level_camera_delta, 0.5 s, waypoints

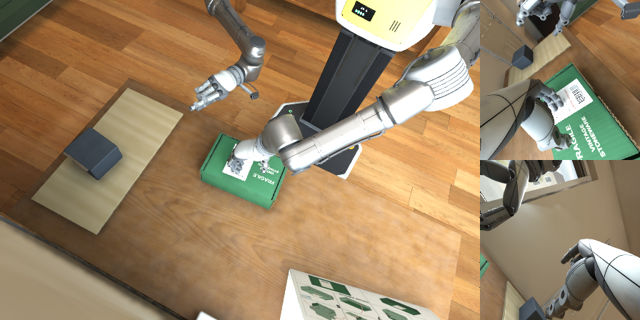R -60 798 586, -75 45 -47, -15 -82 -55, 62, tips 10 -2 134, 16 105 136, 7 47 80, -11 44 71. L 113 876 434, 23 96 -14, 92 -26 -29, 57, tips 13 -14 134, 25 -88 136, 6 -87 135, -11 -88 131. Base. Camera 989, 8 88 46, 100 -9 0

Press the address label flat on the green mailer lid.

R499501501500500500499t500501500i500499500m500500499r500500500 L467513515500500500501t499501500i499501499r500500500 B500500500
